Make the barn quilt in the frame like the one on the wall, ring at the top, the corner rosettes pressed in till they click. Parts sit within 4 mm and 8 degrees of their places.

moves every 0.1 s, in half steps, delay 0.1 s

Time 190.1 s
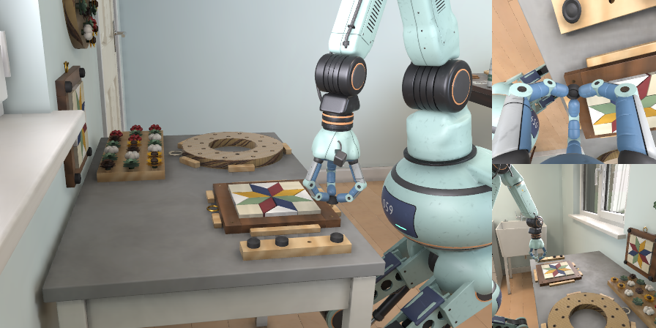C519 R546603482500600499418500557018t500482632i514508632m486508632e578468518

R500500500
hold
R500502500
R500512500
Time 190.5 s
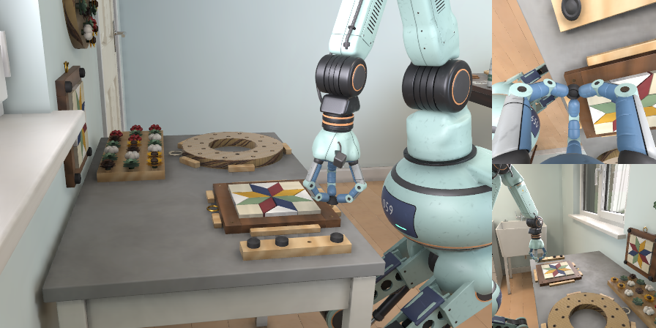C519 R546603482500600500418500557018t500482632i514508632m486508632e578468518

R500522500
R500524500
R500518500
R500514500
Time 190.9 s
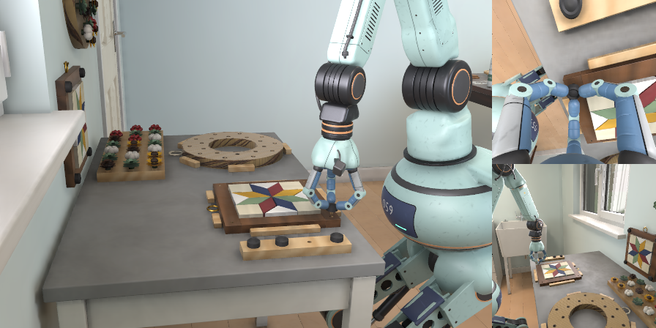C519 R546608482500600501418500557018t500482632i514508632m486508632e575470515

R500512500
R500510500
R500508500
Ri497496498m503496498
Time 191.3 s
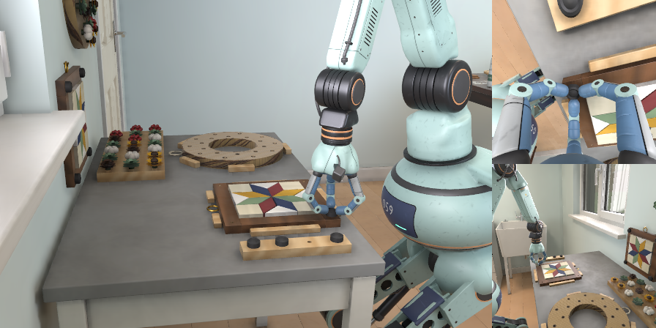C519 R546610482500600501418500557018t500482632i514508632m486508632e573471514

R500502500
hold
hold
R500504500t500505497i495496497m505495497
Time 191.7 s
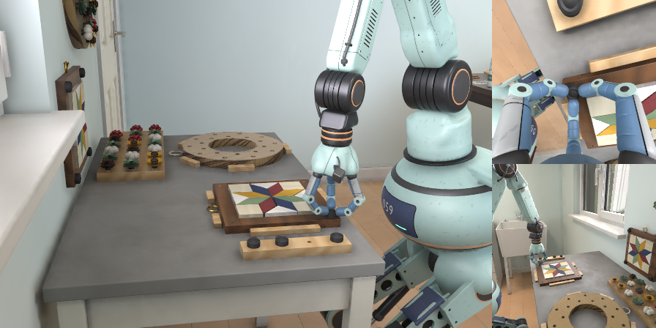C519 R546610482500600500418500557018t500482632i515507632m485507632e573471514

R500508500t500510494i488493492m512493492
R500512500t500514491i482490486m518489486
R500518500t500514490
R500522500t500514491i481490485m520491485
R499526502
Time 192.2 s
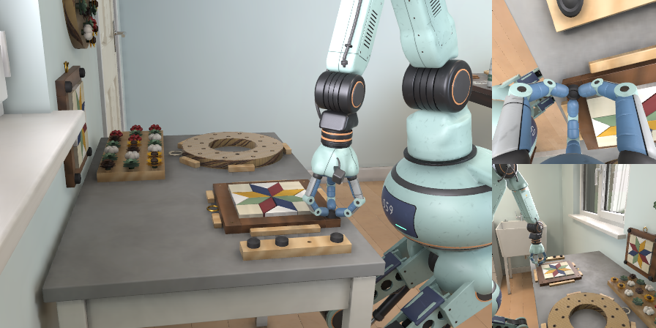C519 R546611482500600500418500557019t500482631i515507631m484507631e572471513

R499528502
R500530500
hold
R499528502
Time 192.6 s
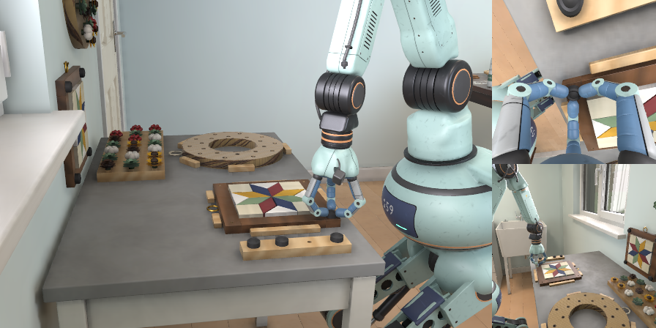C519 R546611482499600500418500557019t500482629i515508630m484508630e572472513

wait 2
R499520502
R499510502
R499504502
R499498502
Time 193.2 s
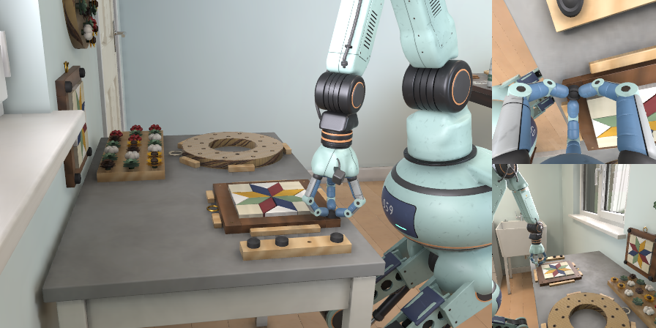C519 R546611482500600500418500557019t500482631i515508631m484507631e572471513

R500494500
R500492500
R500492500
hold
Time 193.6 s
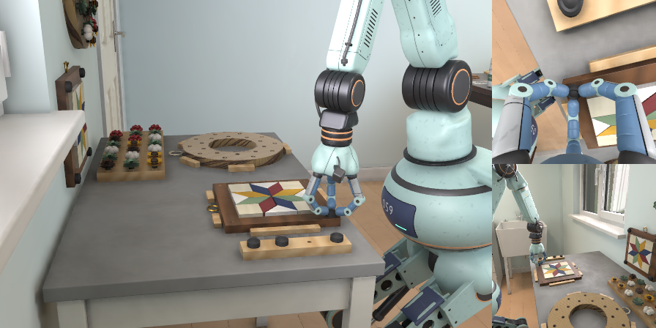C519 R546610482500600500418500557018t500483632i515508632m485507632e573471514

hold
hold
R500502500t500511493i484492488m516492488
R500508500t500507495i489494492m512494492
Rt500502499i496498498m504498498
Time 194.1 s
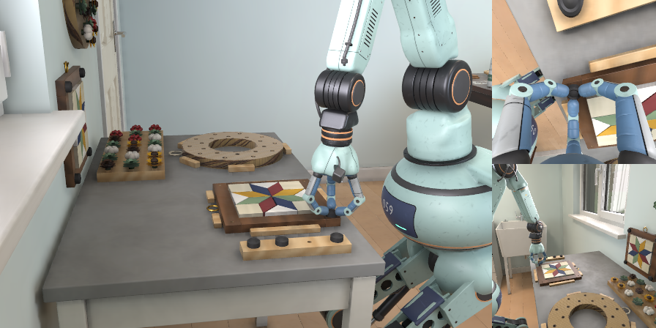C519 R546610482500600501418500557018t500483632i515508632m485507632e573471513

Rt500499500i501500500m499500500
Rt500497500i503502500m497502500
Rt500495500i505503500m495503500
hold
Rt500497500m497502500
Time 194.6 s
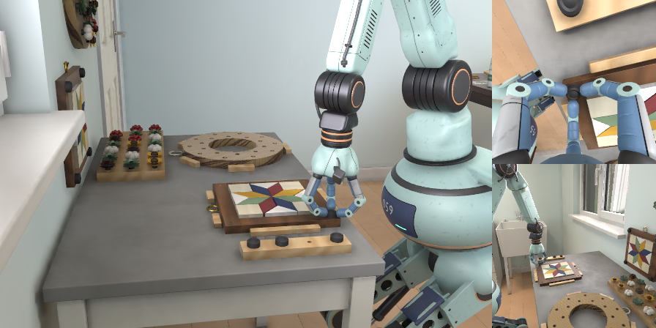C519 R546611482500600500418500557027t500478632i519510632m481509632e572471513

Ri501502500m499502500
hold
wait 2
R500492500
R498482499t500498500i502501500m498501500
